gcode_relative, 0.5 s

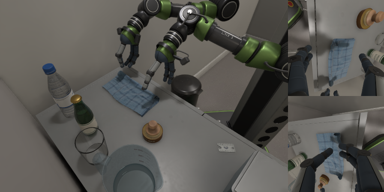R 618 -7 74, 28 26 -92, -67 -63 -38, 14, tips 0 -16 145, 12 15 147, -12 15 147. L 496 124 75, 29 27 -92, 67 63 39, 122, tips 0 70 146, 12 -69 147, -12 -69 147. Camera 548 610 517, 0 -69 -72, -100 5 -4

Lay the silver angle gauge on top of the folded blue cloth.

T1 G91 G1 X-0.3 Y-14.7 Z3.6 A0.0 B0.0 C0.0 S14.3
T2 G91 G1 X-36.6 Y40.2 Z10.9 A-5.5 B4.1 C3.9 S81.1
T2 M100 (thumb) 0.0 -15.0 -0.1
T2 M100 (index) 0.0 15.8 -0.1
T2 M100 (middle) 0.0 14.6 -0.2
